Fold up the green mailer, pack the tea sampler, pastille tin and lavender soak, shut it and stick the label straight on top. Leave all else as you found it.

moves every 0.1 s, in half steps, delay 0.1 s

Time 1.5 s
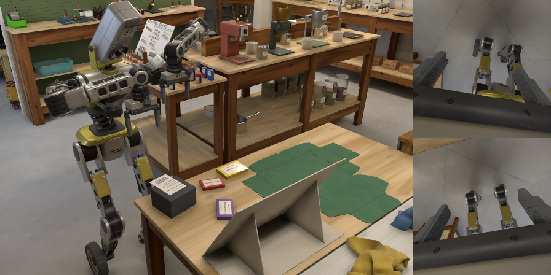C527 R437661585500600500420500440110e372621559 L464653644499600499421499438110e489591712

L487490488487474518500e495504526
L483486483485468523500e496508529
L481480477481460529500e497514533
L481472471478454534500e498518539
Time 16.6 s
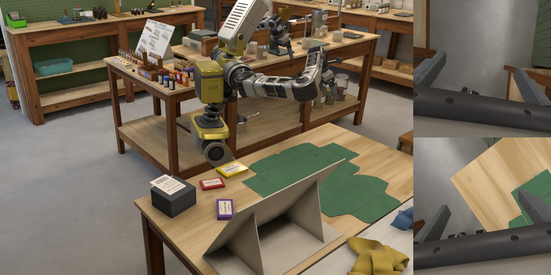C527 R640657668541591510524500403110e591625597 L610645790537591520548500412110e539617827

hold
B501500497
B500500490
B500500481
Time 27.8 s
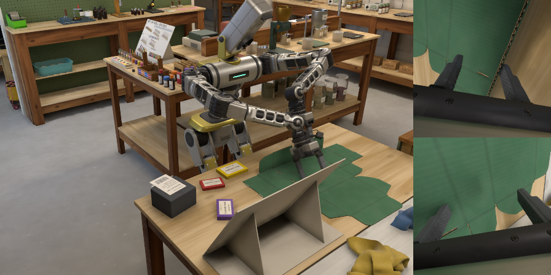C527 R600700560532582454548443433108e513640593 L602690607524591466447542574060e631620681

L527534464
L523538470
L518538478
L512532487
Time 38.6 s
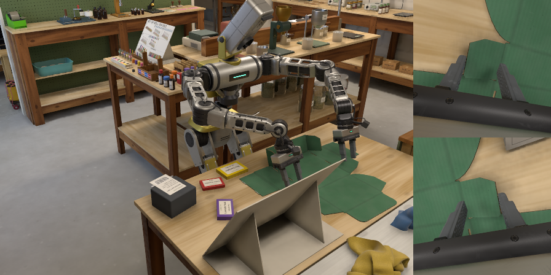C527 R579701551529592474417510445052e495645588 L644701595513592463418490444052e636635685

R497524499501500502500 L503524501500502500500
R492532496499498503500 L506532504502500499500
R492530496498498501500 L506530504503500497500
R497522497498500501500 L501522504
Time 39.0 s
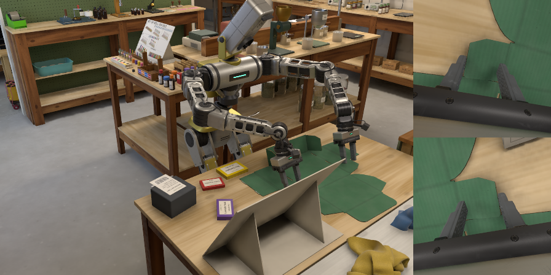C527 R578705550527592474417509445050e496646588 L646705595514592464417491444051e636637685

R500516500 L497514499
R506508504 L495508498
R507504506 L494506496
R509496507 L492496495
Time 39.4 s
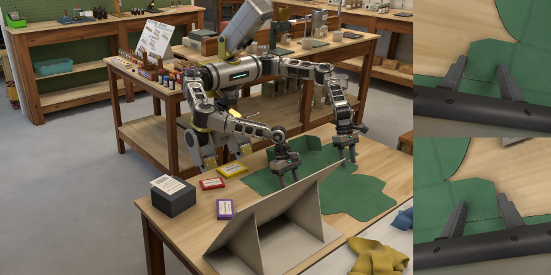C527 R578708550527592472417508445051e496648589 L646708596516592465417493444051e636638684

R509484507503500497500 L489484493498500505500
R512470508504500494500e499482498 L486472490
R518464513504498494500 L481464490496502506500
R523462517506498493500 L475460484495502508500
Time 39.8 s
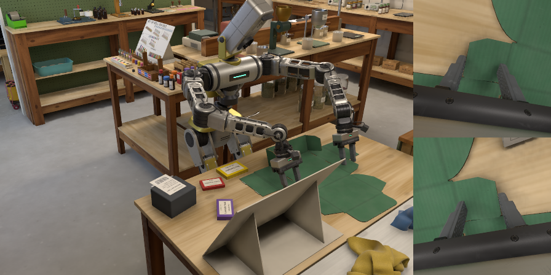C527 R579705550528592473417509445052e496646588 L645705595515592465418492444052e636637684

R532458522507498491500 L469460480493502511500
R540458528510498486500 L460458474490502514500
R544466531511498483500 L455466470489502517500
R543472529511500483500 L456472469487502518500
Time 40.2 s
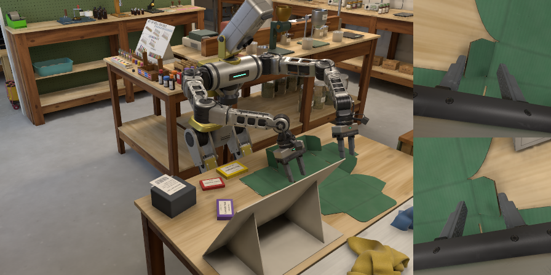C527 R584696554533592477418516445051e497643588 L640696592509592461418485444051e636634684

R545476530511500483500 L455476470487500518500e495498493
R545488530511498483500 L455488470489500517500e492500490
R542498527511500483473 L457500471489500517473
R531516520511500483500 L466516478489500517500
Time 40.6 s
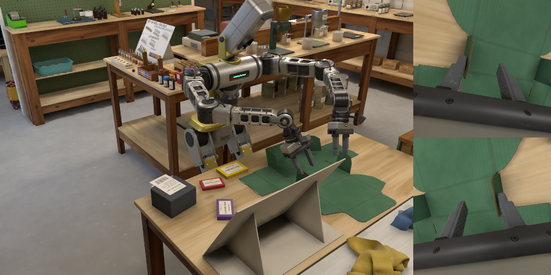C527 R594692561545588485421531447051e500645589 L629691585497588452421468447048e634634682

R523528517511500483500e494522502 L477528485489500515500
R521536516511500485500 L480534486490500514500
R523536515508500488500 L479538484492500514500
R519536512505500492500 L482538485495500508500
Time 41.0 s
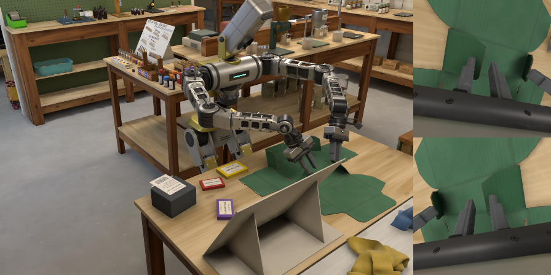C527 R599696564554584491425543450023e500649590 L624696581488584447425457449023e634639682

R514532508 L486532490
R508526505 L492524495
R503516503 L495516498
R495484498 L503486503
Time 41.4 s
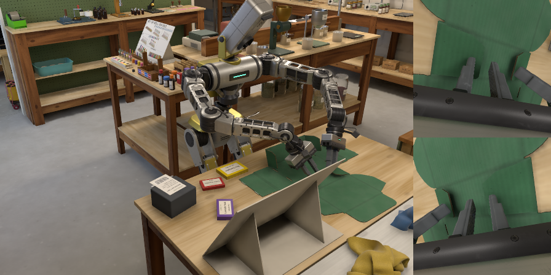C527 R602703566557582493427547451024e502653591 L621703579485582445427453450024e633644680

R486454490499500503500 L514454510
R471434481493500509500 L531432520505500492500
R462430478488500519540e492476495 L540430526513500482516e508442510
R470434500484500525540e507438495 L536438521514500480500e499442503
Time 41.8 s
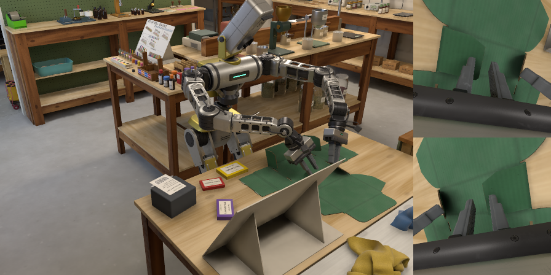C527 R599695564555583491425544450024e500649590 L624695581487583446426456450024e635640682

R486446531480500531540 L528448513512500481500
R502470563477500534540 L532470505512500476500
R515504584477500536535 L538492499514500474500
R517544573481500529500 L539506496515500471500
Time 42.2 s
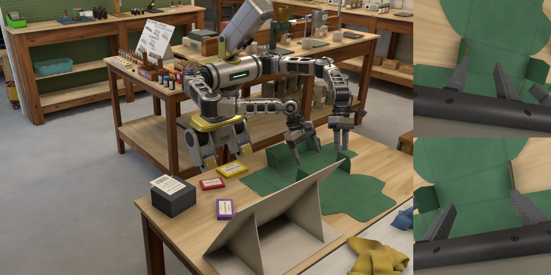C527 R596684570536591478419519445102e504637590 L632684585501589454420473446040e633630681

R513570551488500519500 L539512496514498469500
R505574524495500510500e528524513 L529510493510498475500
R500556506 L521506494506500483500
R501532502 L513502500505500490500
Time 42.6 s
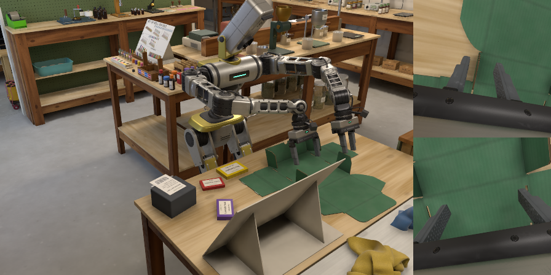C527 R598696582521593469417500444110e515639595 L640686583520591463417495444040e628628675

hold
hold
hold
hold
R497518499 L497518499500500500490
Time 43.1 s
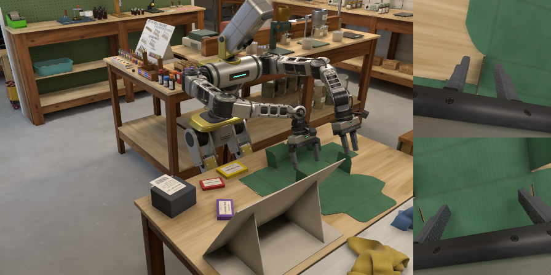C527 R598700582521593469417500444110e515641595 L641687583524591465417501444040e627628674

R497536499 L496538500
R497546499 L496546500
R498542501 L497542499
R498530501 L497532499
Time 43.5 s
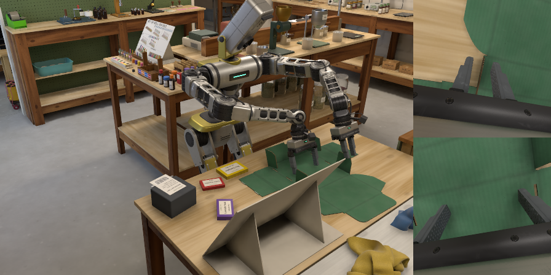C527 R598707582521593469417500444110e515644595 L641693583524591465417501444030e627632674

R498528501 L500522500
L502512499
hold
hold
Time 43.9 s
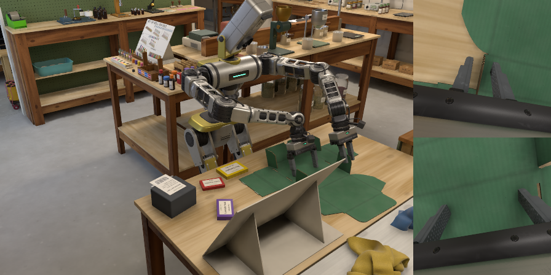C527 R598708582522592468417500444110e515645595 L640697583524590465417501444030e627634673

L501502497501500502470
hold
hold
hold
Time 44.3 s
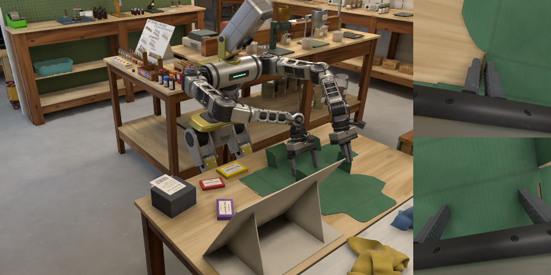C527 R598708582522592468417500444110e515645595 L639697583523591465417499444003e627634673

hold
hold
L503496507502500499505e504486505
L496490517504500500500
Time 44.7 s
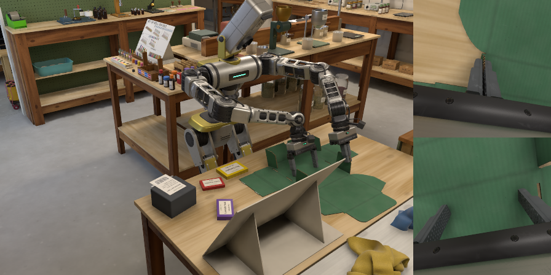C527 R598708582522592468417500444110e515645595 L639697583523591464417499444002e627634673

L485482527510498503500
L477480536512500504500
L468484546513500506500
L460492553513500506500
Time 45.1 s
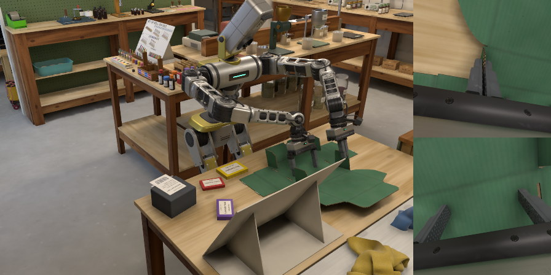C527 R598708582522592469418500443110e515645595 L636694588522592467417500444003e629630676

L457508557514502508500e516480526
L459524556514502510500
L461542551515502511500
L467554544517502511500
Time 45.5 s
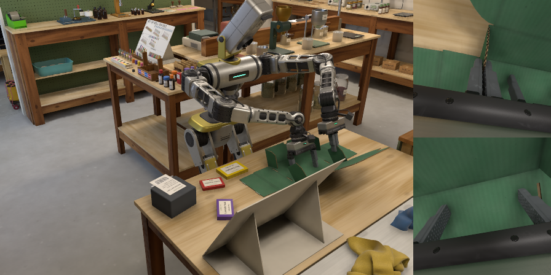C527 R598708582522592468418500443110e515645595 L629693598519594472417500444003e633626682

L475564537519502510500
L484562521514502508500
R497528497 L491552510509502507500
L496542506
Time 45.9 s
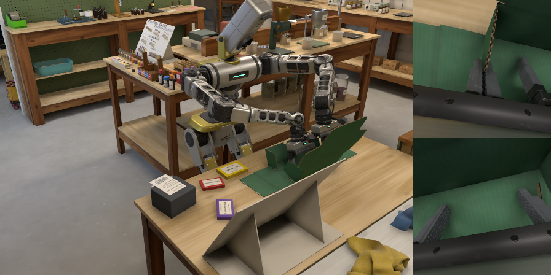C527 R598708582522592468418500443110e515646595 L624701606515597480417501444003e634629683

L500532500
L501522497503502503505
hold
hold
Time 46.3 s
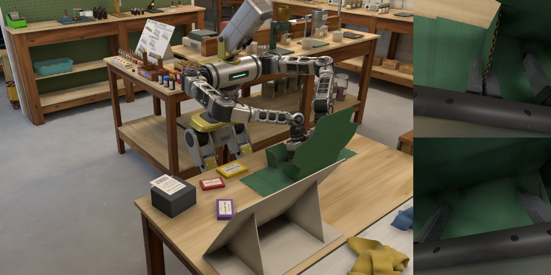C527 R598708582522592468418500443110e515646595 L623704607513597481417500444003e635630683

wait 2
R497508497 L501510497501500502490
R497482497e499482498 L500502500500500500500
R497434499e496460495 L501502502497500497500
R494394502499498498460e488444490 L499504503492500495500
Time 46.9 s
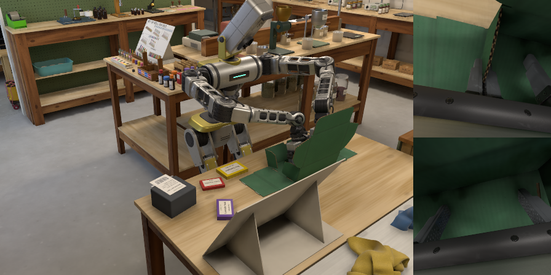C527 R598707582521593469417500444110e515644595 L623704607513597481417500444003e635630684

R463404499495498498460e456450480 L499506503488500492500
R429432493492498495460e420460470 L498506501488500492500
R399464487488500492464e389478467 L498508501490500491500
R391492488488500492500e383496473 L498506501491500493500
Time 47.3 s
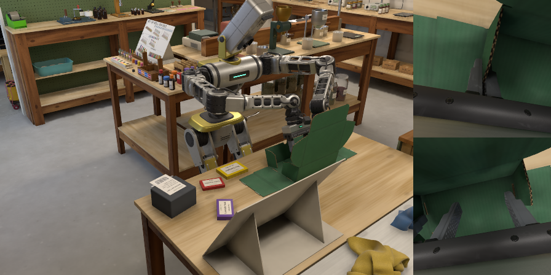C527 R590688582524591466418500443070e505634591 L623705607517595475417500444002e636630686

R412540493491500493500e409518485
R443578496494500496500
R472582500
R493562498
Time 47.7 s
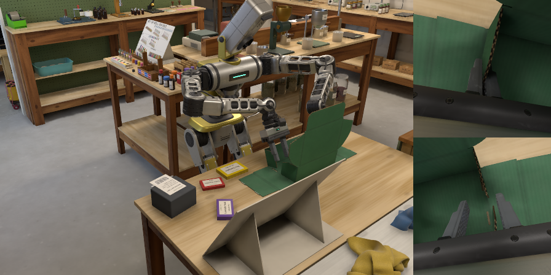C527 R571694580529587459418500443044e486637587 L622706608520594471417500444002e637630687

R505542490
R513528482
R514520480
R513514482
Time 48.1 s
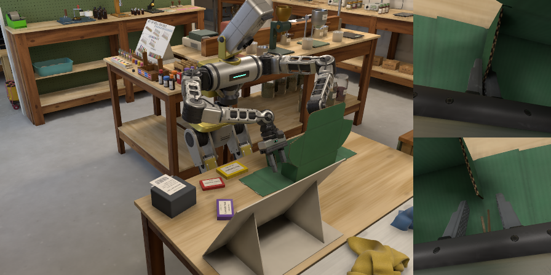C527 R572704578528587459418500443044e486642587 L622706608520594471417500444002e637630687

R508512488
R506510493500500500460
R508508499497500499460
R508506505497500499467
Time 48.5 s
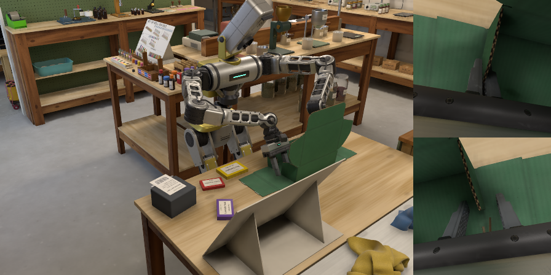C527 R574705575528587460418500443033e488643587 L622706608520594471417500444002e637630687

hold
R501508504500500500500
hold
hold
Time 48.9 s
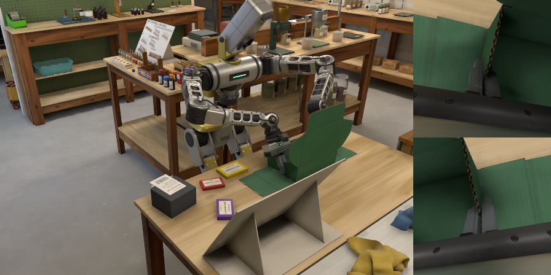C527 R575705575528587459418500443003e489643587 L622706608520594471417500444002e637630687

hold
hold
L502500499497500499523
hold
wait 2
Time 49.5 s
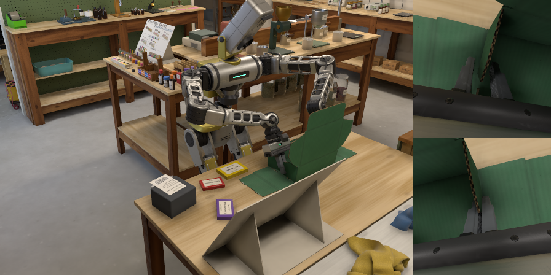C527 R575705575528587459418500443003e490643587 L623706608520593470417500444025e637630687

L497488503
L492464512e502472510
L498438524499500498505
L517418539
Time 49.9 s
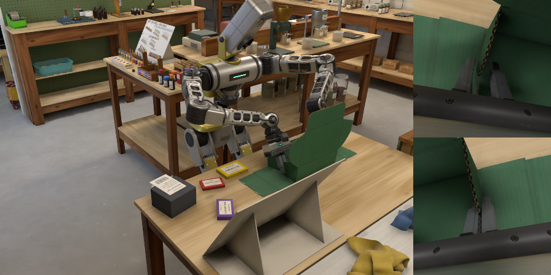C527 R575705575529587459418500443002e490643587 L622702609520593470417500444025e637627688

L544420548497500497500
L571434552492498496500
R499506503501500497500 L589456554491498499470e527494595
R499506503504500494500 L595478554489498504500e523506602
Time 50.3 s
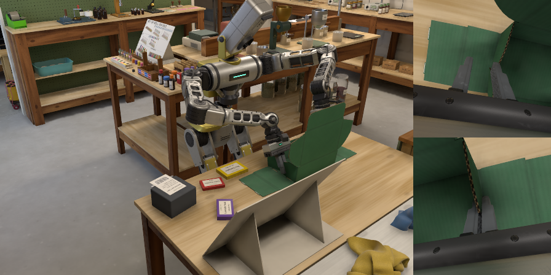C527 R575705575529587459418500443002e490643587 L630685619523592467418500443030e642620703

R498506501507500491500 L593506548485500512500
R498506501508500488500 L588536542484500519500
R498506501507500489500 L579562534485500523500
R498506501505500492500 L563582525486500520500
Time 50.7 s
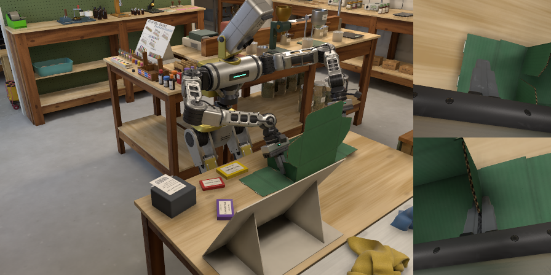C527 R575705575533586462418507443003e486644587 L650686629515589457419487444000e646626724

R498506501504500494500 L542584514490498512500
L514572503496500506500
L496546495e501512487
L486520490e501500485
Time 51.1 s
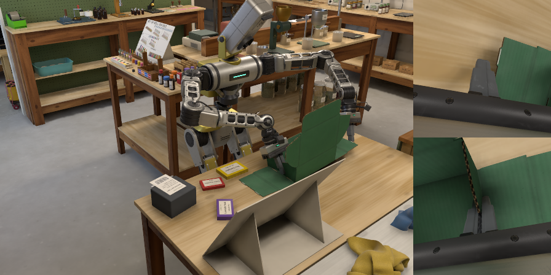C527 R575705575537586465418512444003e484645587 L660703633506587451421474445000e647635729

L483504489e500496489
L485500489e500496494
R501508502499498503500 L491500493
R501508504495498508500
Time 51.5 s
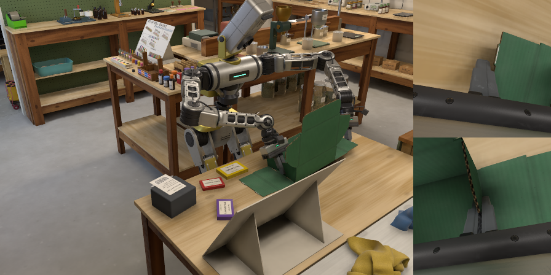C527 R575705575537586465418512444003e484644587 L657705631506587451421474445000e647635726

R501508504492500512500e526492501
R501508504490500514500e530488501
R501508504493500511500 L492484495498500501500
L484454487497500503500
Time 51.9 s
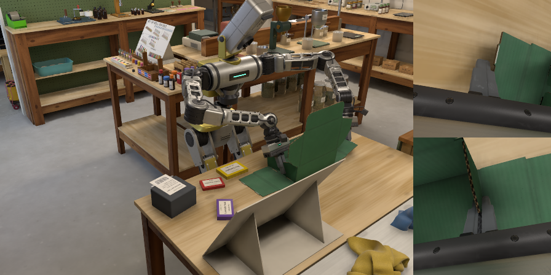C527 R575705575530587460418502443003e489642587 L656705631506587451421474445000e647634726

L471428479496500506500
L456418469495500508500
L445424463493500511500e497472482
L438434455493500511500e496470474
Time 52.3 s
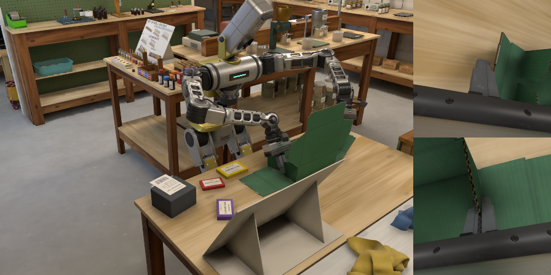C527 R575705575528587459418500443003e490642587 L650692627503585448422470446000e647631726

L439448457493500511500e496478467
L447462462493500509500
L453478466495500508525
L456490467496500506500
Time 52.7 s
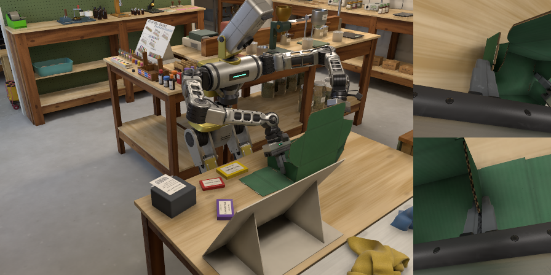C527 R575705575528587459418500443003e490642587 L638680618496583444424461447000e646626720

L456500469497500503532
L460508472
L462514472500500500519
L458528469e491494459
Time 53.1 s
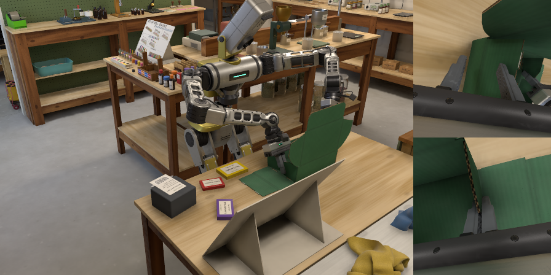C527 R575705575528587459418500443003e490642587 L628679611494581442426458448050e646625713

L458538469
L465544475
L477550483503500497497
L488552492507500491500
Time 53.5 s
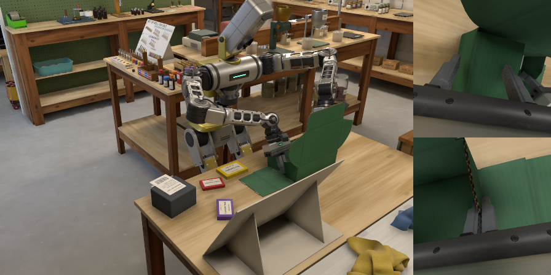C527 R575705575528587459418500443003e490642587 L620686605494581442426458448068e644626704

L498552501515500482500
L503544503522502468500
L506538504531502458489e465480430
L511532507534500453500e453472421
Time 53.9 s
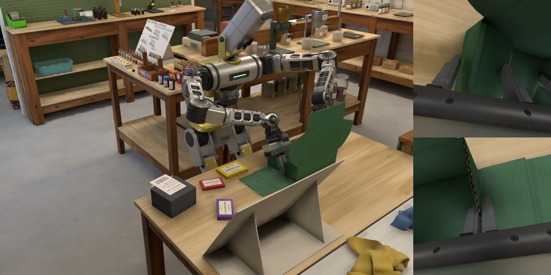C527 R575705575528587459418500443003e490642587 L618696604506587450421474445065e641627696

L516526509529498457489
L519526512521498471500
L522528513513498484490
L523532515507498495490
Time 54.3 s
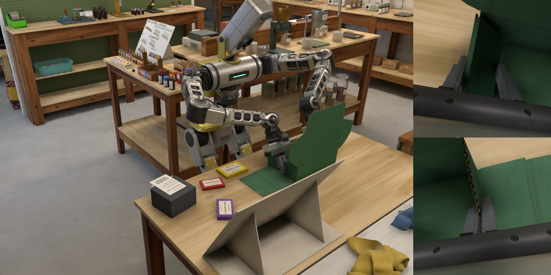C527 R575705575528587459418500443003e490642587 L620700605530589466418506443046e633622683

L520532514500498504490
L520532514495498510490
L520530514497498510490
R499506498498500501500 L519526512503498503490
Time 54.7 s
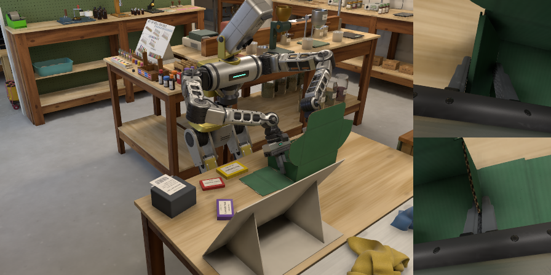C527 R575705575528587459418500443003e490642587 L621701606526589462417500444035e635624686

L516524509506496498490
L514522510507496495490
L514522510506498498490
L514522508506498498490
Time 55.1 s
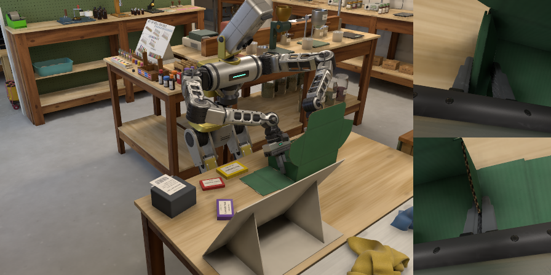C527 R575705575528587459418500443003e490642587 L621702606524589462418498443029e636625688

L512520508506498498490
L511520507506498498490
L511518507504498499490
L510518505504498499490
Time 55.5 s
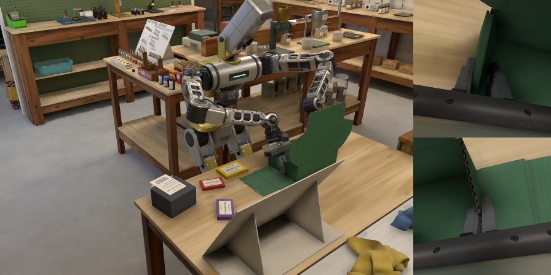C527 R575705575528587459418500443003e490642587 L622703607525589462418499443025e636625687

hold
L508516505504498499490
L508516505504498499490
L508514504504498499490
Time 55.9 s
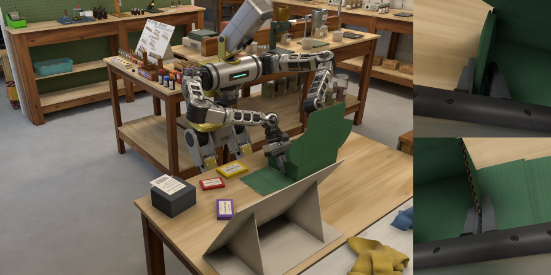C527 R575705575528587459418500443003e490642587 L622703607525589463418499443021e636625688

L506514504504498499490
L505514502502498499490
L505514502502498499491
L505512502504500499491
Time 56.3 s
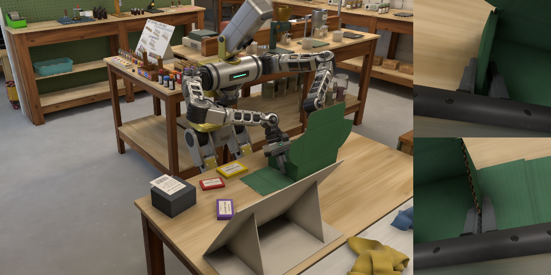C527 R575705575528587459418500443003e490642587 L623703607525590463418499443018e637625688

L505510502504500499491
R497504499 L503504501502498499492
L503496501502498499492
L503490501502500499492
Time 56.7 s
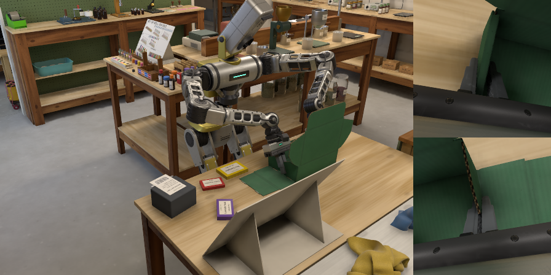C527 R575706575528587459418500443003e490642587 L623703607524590463418499443016e637625688

L502488499502500499493
L502490499502498499493
L502494499500498500493
L500496500500500500494
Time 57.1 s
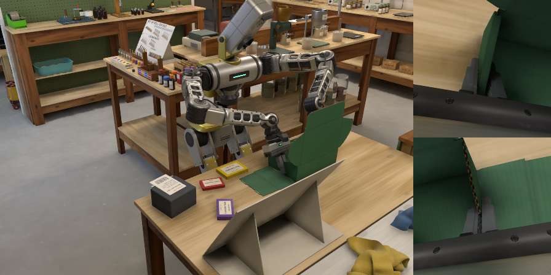C527 R575706575529587459418501443003e490643587 L623702607525590464418500443012e636625688

L500496500498500501495
L500496500498500501495
L500496500498500501495
L499500498499500503505
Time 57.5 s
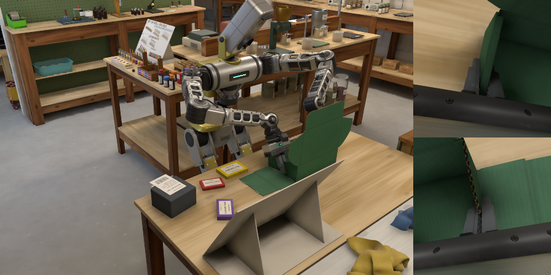C527 R575705575530586459418501443003e490643587 L623702608526590465418501443009e636624688

L499508498
L498518501
L499522503e499504496
L501522502e498506494
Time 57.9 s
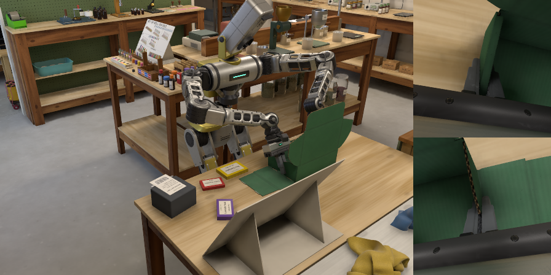C527 R575706575528587459418500443003e490642587 L623703607524590464418500443009e637625688

L501530502e497510493
R500504500500500500519 L501536502e500518494
R501506497 L499536503503498501507e500518494
R504508494 L499534503503498501505
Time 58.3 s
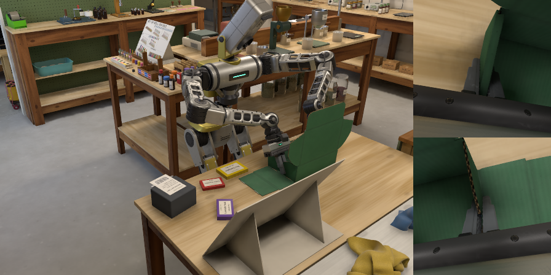C527 R575706575528587459418500443019e490642587 L623705607525589463418500443009e636626687

R507510489 L499534503
R508510486 L499536503
R508512486 L499540503
R506514487 L499544503
